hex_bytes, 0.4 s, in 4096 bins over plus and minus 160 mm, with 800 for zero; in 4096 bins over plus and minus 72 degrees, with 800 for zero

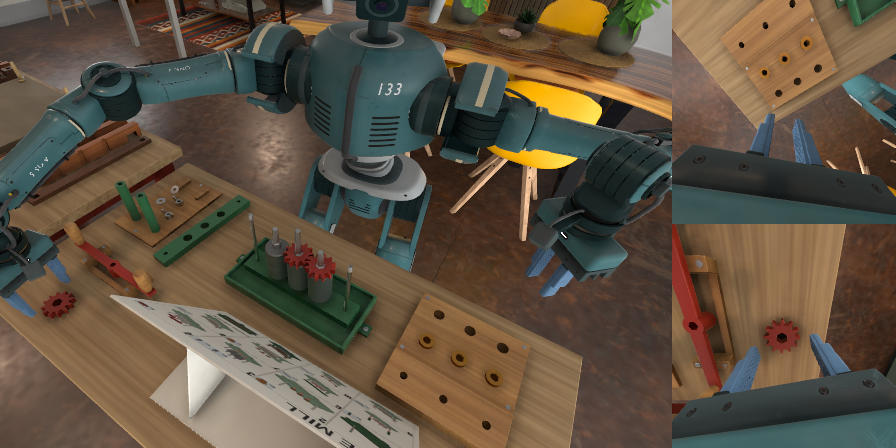R -532 624 395, -1 100 0, -31 -1 -95, 70. L 338 446 330, -1 100 -1, -22 1 98, 27. Base. Camera 1475, 3 72 70, 100 -5 0

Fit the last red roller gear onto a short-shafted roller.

80E7DE8CE8008008005D0800800800800800800C1B800800800
